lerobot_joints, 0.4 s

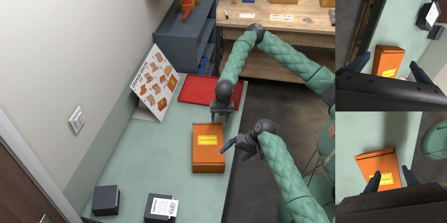R joints 116 41 -101 112 -74 87 -21, 699 -116 154, 7 0 -100, -100 0 -7, 59. L joints 119 47 -99 130 -103 83 -5, 659 125 179, 57 1 -82, 82 1 57, 110. Torso joints 451. Base. Camera 816 922 1320, 10 -69 -72, -99 -4 -10
{"right_j1.pos": 116.3, "right_j2.pos": 41.0, "right_j3.pos": -101.1, "right_j4.pos": 112.0, "right_j5.pos": -73.7, "right_j6.pos": 87.1, "right_j7.pos": -20.8, "right_grip.pos": 54, "left_j1.pos": 118.8, "left_j2.pos": 46.7, "left_j3.pos": -98.9, "left_j4.pos": 130.5, "left_j5.pos": -102.7, "left_j6.pos": 83.2, "left_j7.pos": -4.5, "left_grip.pos": 100, "t1.pos": 451.1, "forward.pos": 0.0, "left.pos": 0.0, "turn_left.pos": 0.0}

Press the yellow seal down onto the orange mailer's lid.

{"right_j1.pos": 112.9, "right_j2.pos": 33.3, "right_j3.pos": -101.9, "right_j4.pos": 105.1, "right_j5.pos": -72.5, "right_j6.pos": 85.8, "right_j7.pos": -19.6, "right_grip.pos": 0, "left_j1.pos": 118.8, "left_j2.pos": 46.8, "left_j3.pos": -98.8, "left_j4.pos": 130.6, "left_j5.pos": -102.7, "left_j6.pos": 83.2, "left_j7.pos": -4.5, "left_grip.pos": 100, "t1.pos": 450.6, "forward.pos": 0.0, "left.pos": 0.0, "turn_left.pos": 0.0}
